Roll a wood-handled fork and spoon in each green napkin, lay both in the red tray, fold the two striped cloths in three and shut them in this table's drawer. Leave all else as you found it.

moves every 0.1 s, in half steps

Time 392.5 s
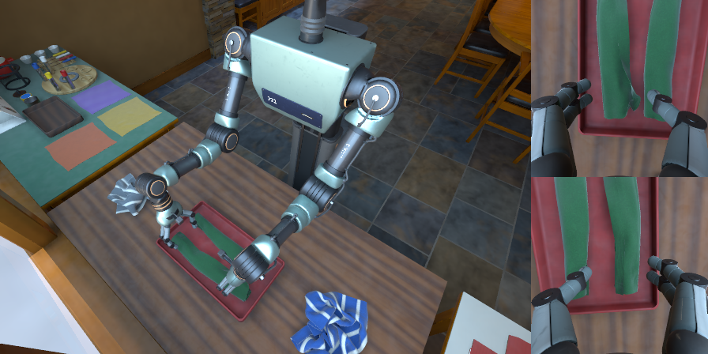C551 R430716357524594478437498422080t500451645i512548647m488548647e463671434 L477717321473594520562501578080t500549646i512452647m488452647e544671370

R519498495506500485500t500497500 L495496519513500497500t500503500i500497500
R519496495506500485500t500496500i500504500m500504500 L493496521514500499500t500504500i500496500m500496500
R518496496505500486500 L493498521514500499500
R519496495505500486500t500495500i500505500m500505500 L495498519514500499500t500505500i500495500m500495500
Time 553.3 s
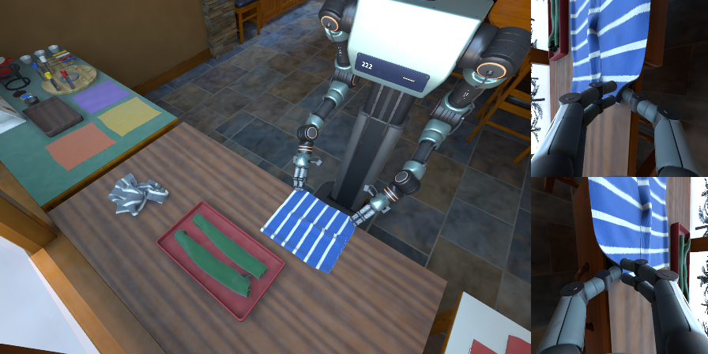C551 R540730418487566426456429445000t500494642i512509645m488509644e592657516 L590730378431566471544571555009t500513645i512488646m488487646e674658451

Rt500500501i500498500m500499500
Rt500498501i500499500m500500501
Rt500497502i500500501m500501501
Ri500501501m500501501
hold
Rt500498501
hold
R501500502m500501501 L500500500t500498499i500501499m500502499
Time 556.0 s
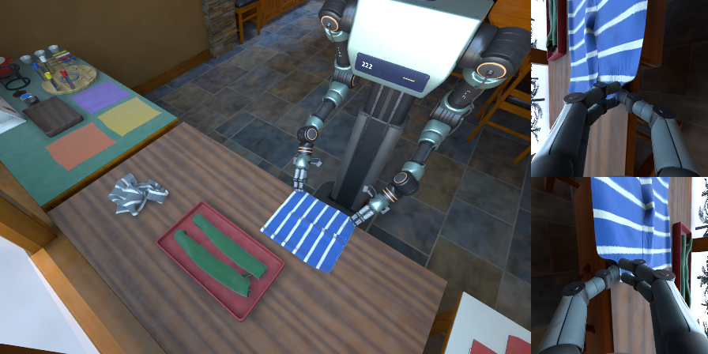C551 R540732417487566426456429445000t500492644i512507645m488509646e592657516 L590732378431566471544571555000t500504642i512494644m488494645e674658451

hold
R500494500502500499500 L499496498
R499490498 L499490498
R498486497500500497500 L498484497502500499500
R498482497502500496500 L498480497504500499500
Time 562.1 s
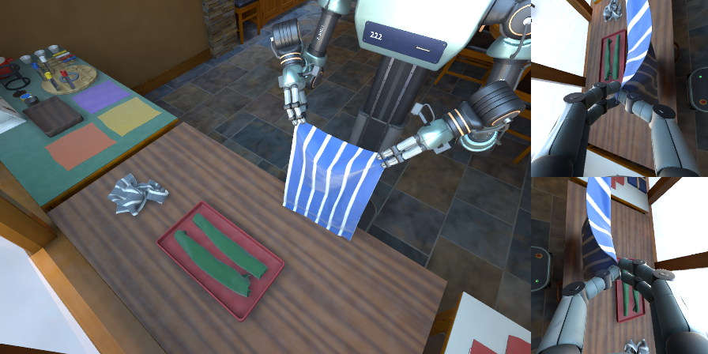C551 R527625402516570431447447434000t500492644i512506645m488509646e545641490 L577625363429570500553553566000t500504642i512494644m488494645e663640398

hold
hold
hold
hold
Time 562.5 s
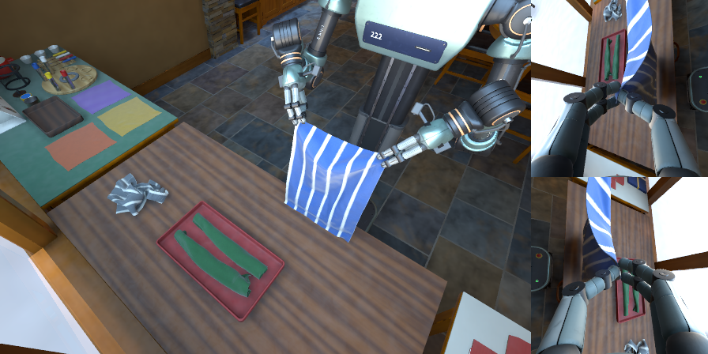C551 R528625402516570431447447434000t500492644i512506645m488509646e545641490 L578625363429570500553554566000t500504642i512494644m488494645e663640398

hold
hold
hold
hold
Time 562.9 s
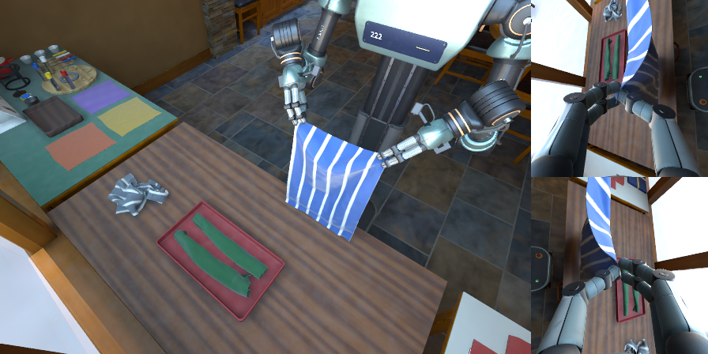C551 R528625402516570431447447434000t500492644i512506645m488509646e545641490 L577625363429570500553554566000t500504642i512494644m488494645e663640398

hold
hold
hold
hold
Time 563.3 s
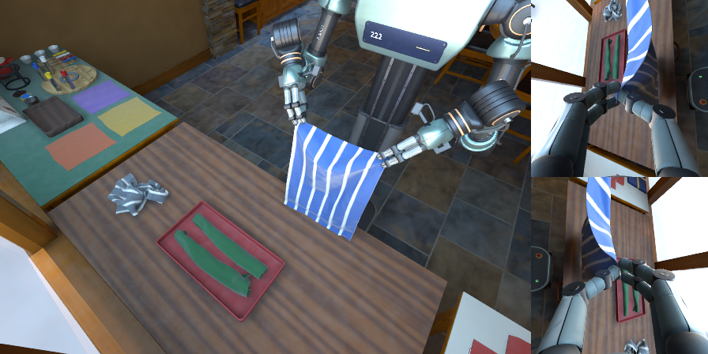C551 R528625402516570431447447434000t500492644i512506645m488509646e545641490 L577625363429570500553554566000t500504642i512494644m488494645e663640398

hold
hold
hold
hold
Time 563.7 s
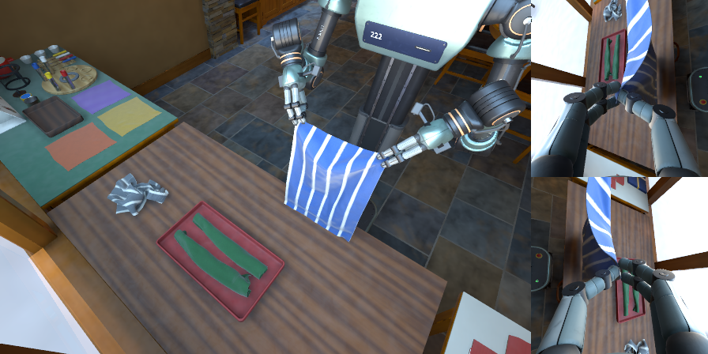C551 R528625402516570431447447434000t500492644i512506645m488509646e545641490 L577625363429570500553554566000t500504642i512494644m488494645e663640398

hold
hold
hold
hold
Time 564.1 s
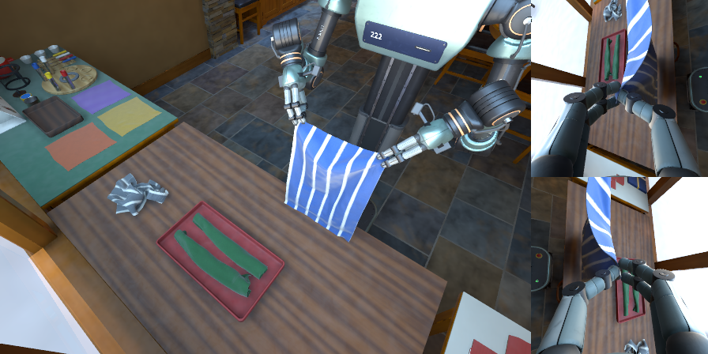C551 R528625402516570431447447434000t500492644i512506645m488509646e545641490 L577625363429570500553554566000t500504642i512494644m488494645e663640398

hold
hold
R512494519501498494500 L515494516508502501500
R523492535503496488500 L528492529514504502500
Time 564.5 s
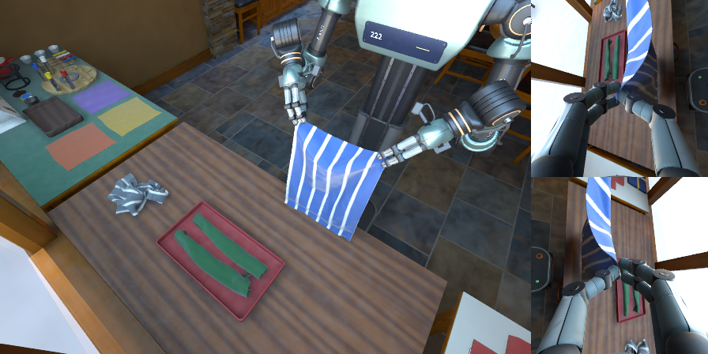C551 R528624403518570431447448433000t500492644i512506645m488509646e544641492 L578624364429570502553552567000t500504642i512494644m488494645e665639397

R527492545503494485500 L536492536516506500500
R528492542502494483500 L534492537517506502500
R527494540502494483500 L530492535518506501500
R523496535502494483500 L528496532518506501500
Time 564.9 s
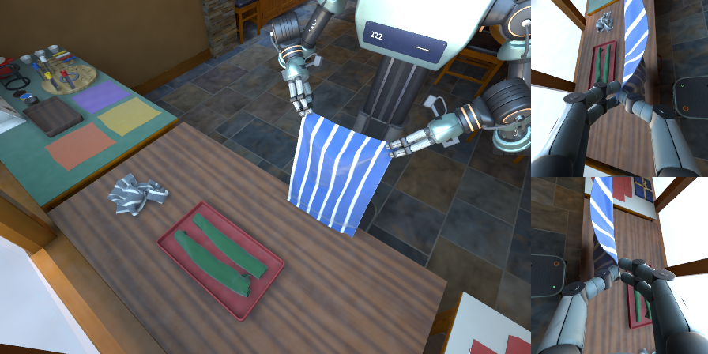C551 R533623410527569433444455431000t500492644i512506645m488509646e532635508 L584623370429569511555546570000t500504642i512494644m488494645e684631389

R520498532502494483500 L524498527517506502500t500487493
R521498530502494483500 L524498527517506502500
R521498527503496485500 L523498525516504500500
R520502525504496486500 L523500525514504499500
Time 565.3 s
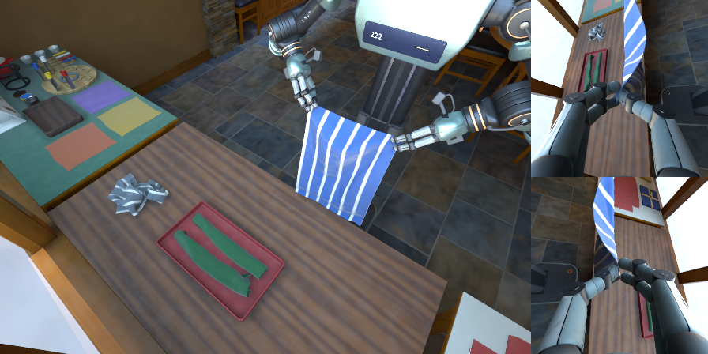C551 R538623417538567436442464427000t500492644i512506645m488509646e522625522 L590623376429567523558536573000t500504642i512494644m488494645e700619383

R517504525506496488500 L521504527513504497500
R516506523506496488500 L519504524513502497500
R515506522506498488500 L515506519512502499500
R512508516504500489500 L513508513512502499500
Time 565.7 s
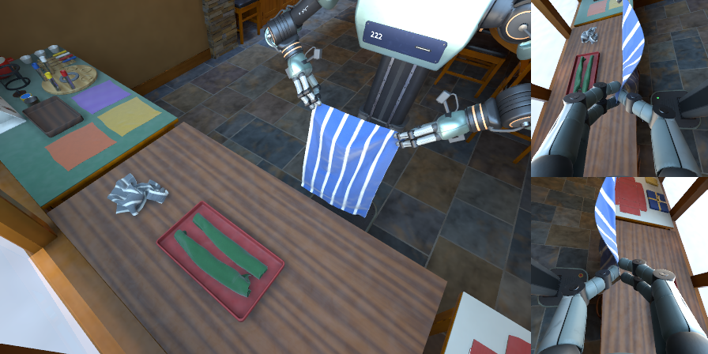C551 R542624422545565440440472425000t500492644i512506645m488509646e517618530 L593624381431565530560528575000t500504642i512494644m488494645e708610380

R510512513505500493500 L507514509508500497500
R506518508504500499500 L505520506503500495500
R504528505506500501500 L504528505501500494500
R502534503507502502500 L504534505499500493500
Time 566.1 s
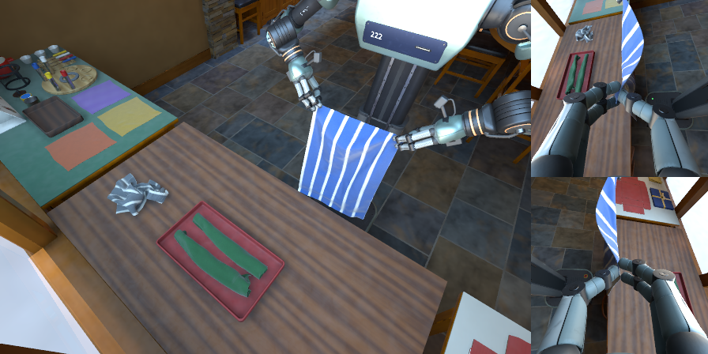C551 R543628423547566442440476424000t500492644i512506645m488509646e521620530 L594628382433566533561524576000t500504642i512494644m488494645e706614384

R502538503507502502500 L502538503
R502540503 L502540503499498496500
R502538503504500502500 L502536503499498493500
R502534503507500502500 L500532503499498493500
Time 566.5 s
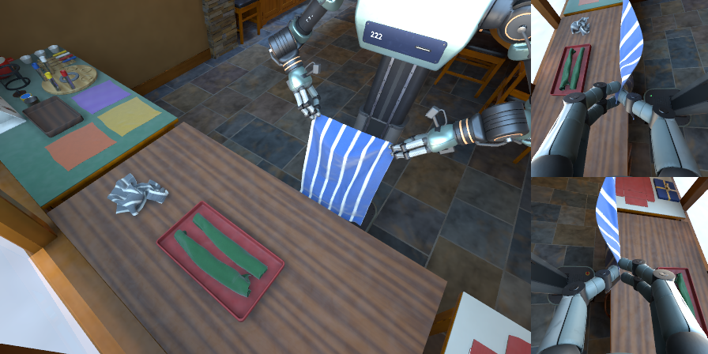C551 R543637423546569444439478424000t500492644i512506645m488509646e531628528 L595637382435569532561521577000t500504642i512494644m488494645e701624393

R498528497507502505500 L496528498496498495500
R493522491503502508500 L494524492493500495500
R488520484503502508500 L489522483493500495500
R483520478503502508500 L481520476493498495500
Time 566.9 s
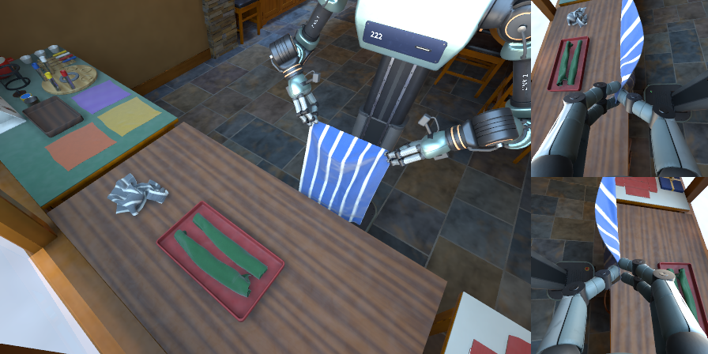C551 R542642422542572446439478424000t500492644i512506645m488509646e540634521 L593642381437572530561521576000t500504642i512494644m488494645e693631400

R478518472503502508500 L476518473493498495500
R475518469502502509500 L474518470492498496500
R475518469502502509500 L474518470492498496500
R476518470502502506500 L478518472493498495500
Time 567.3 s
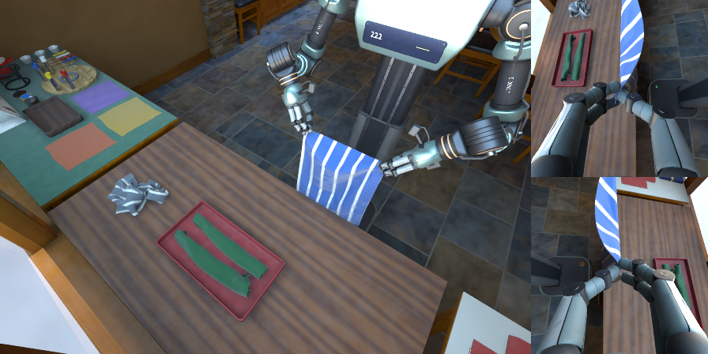C551 R536647415538576447439477424000t500492644i512506645m488509646e546640509 L588647374439575526561523576000t500504642i512494644m488494645e679638404

R480516475502502506500 L480516475495498497500
R481518476502502506500 L481516476495498497500
R483516478502502506500 L483518478
R483516478502500506500 L481516476496498498500
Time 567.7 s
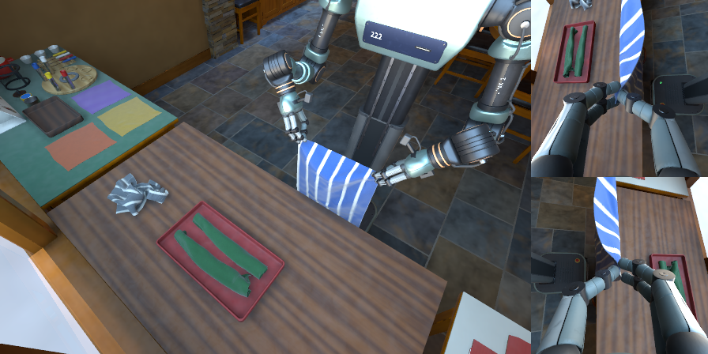C551 R532651409534578447439476424000t500492644i512506645m488509646e549641500 L583651369441577523561524576000t500504642i512494644m488494645e669640405

R481516476501500504500 L481516476493498498500
R481518476501502504500 L480516478493498498500
R480518478502502506500 L481518479495498497500
R483518478502502506500 L481518479
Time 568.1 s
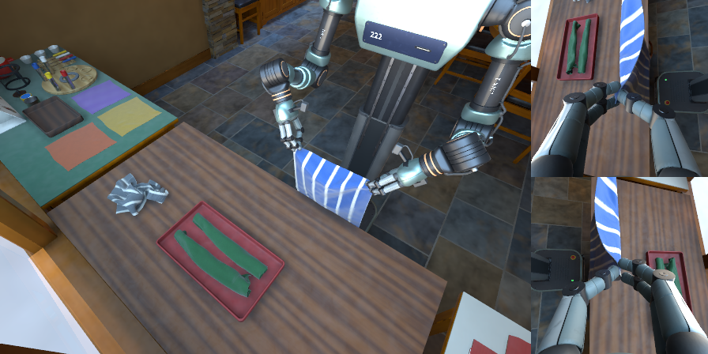C551 R528655404532580448440475424000t500492644i512506645m488509646e550642494 L579655363442579519560526576000t500504642i512494644m488494645e662641405

R481516476501502507500 L481518476496500498500
R481518476 L481518476495498497500
R481518476501502504500 L481518476495498497500
R481520476502502506500 L481520476496498498500
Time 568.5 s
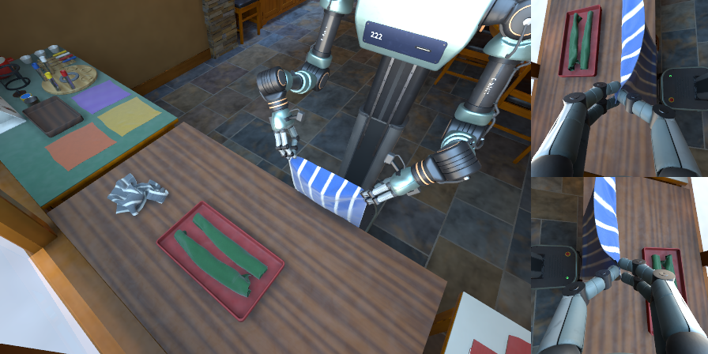C551 R524659399528581449440473425000t500492644i512506645m488509646e551642488 L575659358444581517560526575000t500504642i512494644m488494645e656642405

R481520476502502506500 L481520476494498499500
R481520476502502506500 L481520476493498498500
R481522476502502506500 L480522478495498497500
R481522476502502506500 L480522475495498497500
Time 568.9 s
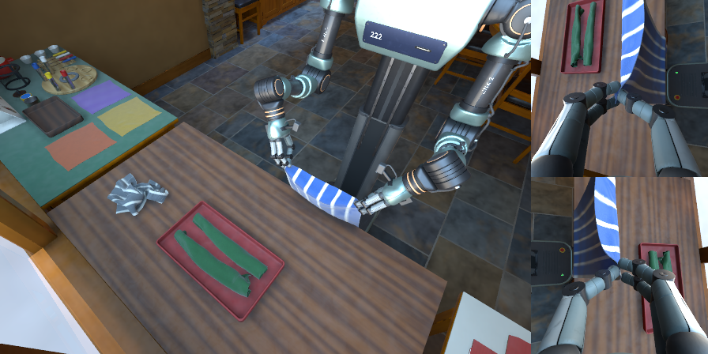C551 R519664394524583450440472425000t500492644i512506645m488509646e551641483 L571664353445582513560528575000t500504642i512494644m488494645e651641404

R481524476502502506500 L481524476495498497500
R481524476501502507500 L481524476493498498500
R480524475501502507500 L479526476495498497500
R481524476502502506500 L480524478495498497500
